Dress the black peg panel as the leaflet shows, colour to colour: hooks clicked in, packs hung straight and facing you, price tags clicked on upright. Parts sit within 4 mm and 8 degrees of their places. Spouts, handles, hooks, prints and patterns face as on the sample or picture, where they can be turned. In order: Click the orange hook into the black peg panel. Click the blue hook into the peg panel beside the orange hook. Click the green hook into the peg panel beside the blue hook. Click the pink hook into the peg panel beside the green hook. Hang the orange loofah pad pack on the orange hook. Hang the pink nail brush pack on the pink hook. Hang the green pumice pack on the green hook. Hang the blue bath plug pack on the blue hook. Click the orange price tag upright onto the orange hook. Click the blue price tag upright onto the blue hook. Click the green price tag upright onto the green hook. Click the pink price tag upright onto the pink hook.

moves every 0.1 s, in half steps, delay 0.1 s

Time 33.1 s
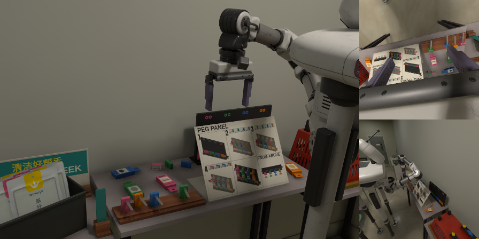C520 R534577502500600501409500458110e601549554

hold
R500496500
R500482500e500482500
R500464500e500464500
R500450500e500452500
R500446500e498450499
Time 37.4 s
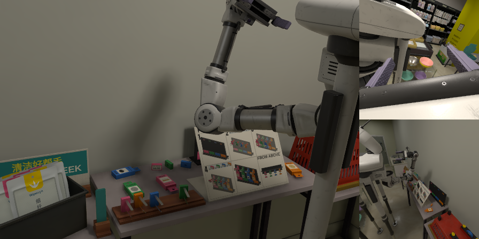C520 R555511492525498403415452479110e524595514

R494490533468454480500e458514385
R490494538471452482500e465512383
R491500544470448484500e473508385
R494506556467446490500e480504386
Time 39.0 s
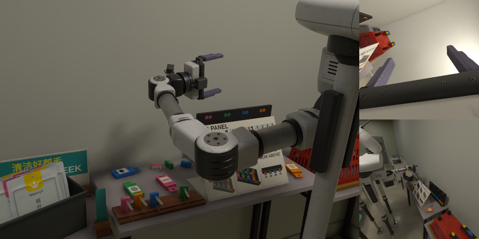C520 R527576553576501566502400500110e522584434

R421628481460462515500
R430612473467468512500
R442596470473474512500
R454576471477478510500
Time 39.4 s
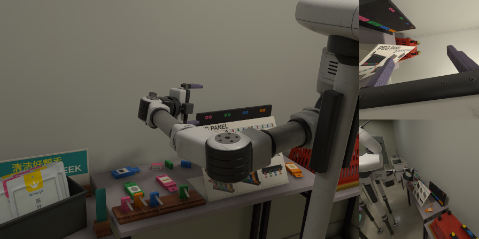C520 R514598547559522578507403523110e526581425

R464556474482484506500
R476538481489490504500
R487520490493494502500
hold
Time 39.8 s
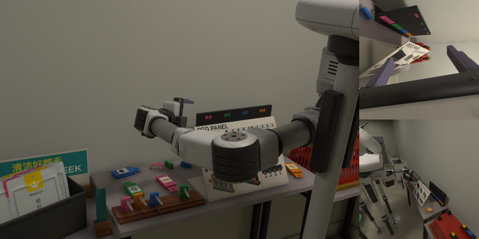C520 R509605543553530580508405530110e528579422

hold
hold
hold
R498508499493506512460
R497518498486512524460
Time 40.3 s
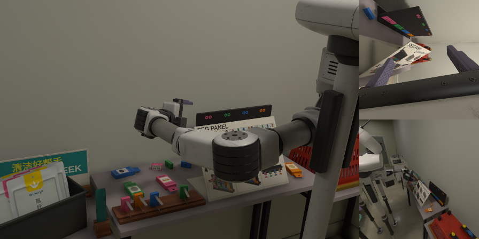C520 R509606543553532579511406532110e528577422

R493528499479520540460
R488536499476524550500
R485538496474526559500
R484538495476526563500
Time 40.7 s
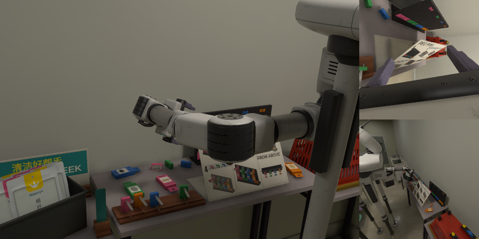C520 R507611543550556566540418540110e524564428

R482536496481526564460
R480534500485526564460
R479532501491526567460
R479530501495526565460
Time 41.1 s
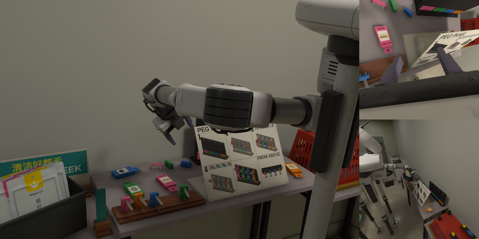C520 R503618543529582549578450538058e524551433

R479528501499524563467
R480524502503524561500
R483520502505520549500e511478496
R488512503504514537500e505502491
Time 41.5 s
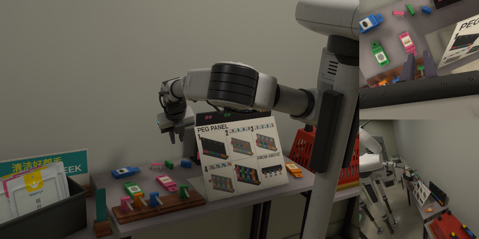C520 R499623543500589546597489522018e526543434

R492506501502508520500e501512488
R497502500
hold
hold
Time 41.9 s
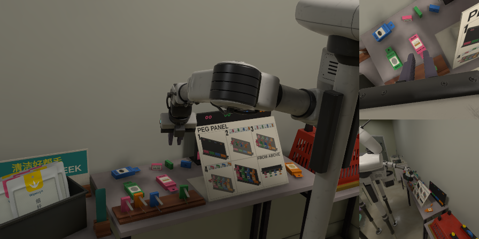C520 R498625543491588548599501517018e526545432

hold
B500499504
B500496517
B500491534
B501487551
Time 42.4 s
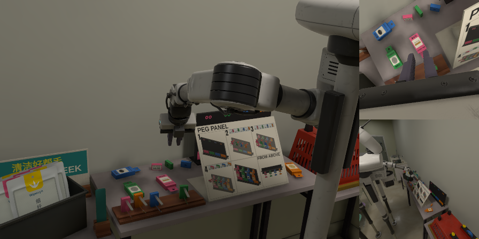C520 R494625538489588547598500521018e527545429

B501484562
B501483566
B501483563
B501486555
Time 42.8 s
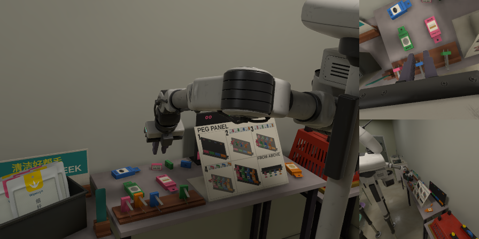C520 R482625519482588545593500536018e533545414

B501490541
B501495522
hold
hold
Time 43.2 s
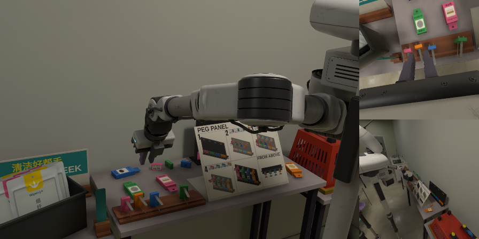C520 R476625505478587543589500545018e536545408

hold
hold
R500504500
R499528498
